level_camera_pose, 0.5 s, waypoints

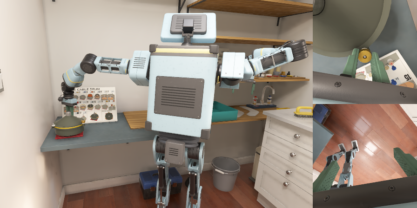R 598 242 1314, 0 100 0, 95 0 -31, 110. L -621 450 1362, 0 100 -1, -88 0 47, 25. Base. Camera 1359, 1 25 97, 100 -3 0
R649560578500600500595500469110 L345613591500600499412500547025 B500500500

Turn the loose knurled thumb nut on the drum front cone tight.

L345612591500600499497501600012
